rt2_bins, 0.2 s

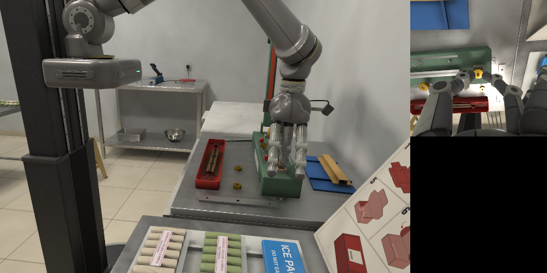R 644 -143 104, 0 0 -100, -13 -99 0, 14, tips 0 -19 176, 30 125 157, 0 18 178, -30 122 159. Base. Camera 499 -794 366, -9 94 -32, 99 11 3

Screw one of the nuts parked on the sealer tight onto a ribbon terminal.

0 127 128 128 127 126 39 235 128 128 128 128 128 128 128 127 128 128 128 128 128 128 128
